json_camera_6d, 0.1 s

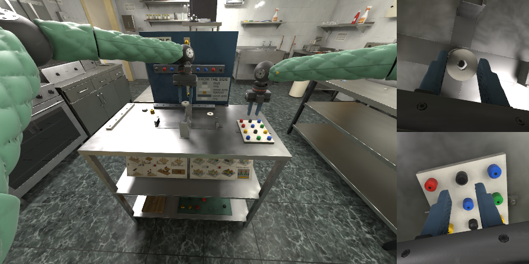R 296 -104 719, 0 80 60, 100 2 -3, 32. L -65 -156 663, -1 98 21, -100 -2 3, 38. Camera 430, 0 -80 -61
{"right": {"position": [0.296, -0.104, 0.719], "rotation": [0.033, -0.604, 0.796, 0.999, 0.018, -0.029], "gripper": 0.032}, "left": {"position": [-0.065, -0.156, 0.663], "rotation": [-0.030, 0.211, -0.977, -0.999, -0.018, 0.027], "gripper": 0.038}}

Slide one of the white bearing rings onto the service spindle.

{"right": {"position": [0.296, -0.104, 0.719], "rotation": [0.033, -0.604, 0.797, 0.999, 0.018, -0.028], "gripper": 0.032}, "left": {"position": [-0.065, -0.147, 0.670], "rotation": [-0.030, 0.212, -0.977, -0.999, -0.018, 0.027], "gripper": 0.028}}
